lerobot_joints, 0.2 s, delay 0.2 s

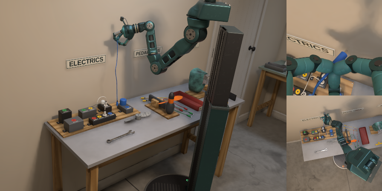R joints 38 34 128 44 -92 124, 547 -240 1303, 68 -35 -64, -68 -62 -38, 1, tips 0 -10 137, 6 3 134, -9 5 138. Torso joints 811. Base. Camera 357 1662 1773, -1 -91 -41, -100 -3 9
{"j1.pos": 37.7, "j2.pos": 34.2, "j3.pos": 128.4, "j4.pos": 43.7, "j5.pos": -91.7, "j6.pos": 124.4, "grip.pos": 1, "thumb_x.pos": 0.0, "thumb_y.pos": -9.9, "thumb_z.pos": 137.3, "index_x.pos": 6.0, "index_y.pos": 3.4, "index_z.pos": 134.5, "middle_x.pos": -8.7, "middle_y.pos": 5.0, "middle_z.pos": 137.6, "t1.pos": 811.2, "forward.pos": 0.0, "left.pos": 0.0, "turn_left.pos": 0.0}

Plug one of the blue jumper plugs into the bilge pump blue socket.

{"j1.pos": 37.7, "j2.pos": 34.2, "j3.pos": 128.4, "j4.pos": 43.7, "j5.pos": -91.7, "j6.pos": 124.4, "grip.pos": 0, "thumb_x.pos": 0.0, "thumb_y.pos": -4.5, "thumb_z.pos": 133.8, "index_x.pos": 4.0, "index_y.pos": 2.5, "index_z.pos": 133.3, "middle_x.pos": -2.7, "middle_y.pos": 1.0, "middle_z.pos": 133.5, "t1.pos": 811.2, "forward.pos": 0.2, "left.pos": 0.0, "turn_left.pos": 0.0}
